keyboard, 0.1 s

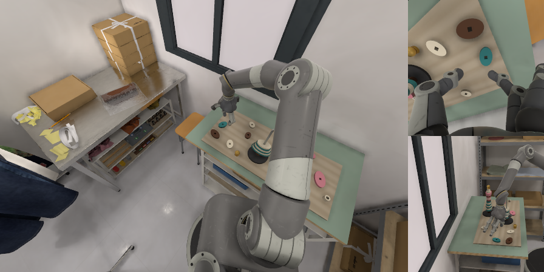R 147 751 642, 9 100 2, -34 2 94, 55, tips 0 -41 176, 30 124 157, 0 38 179, -30 124 157. Base. Camera 869, 0 83 56, 100 0 0

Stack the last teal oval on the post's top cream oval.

> a6 f13 w8 q3 j1
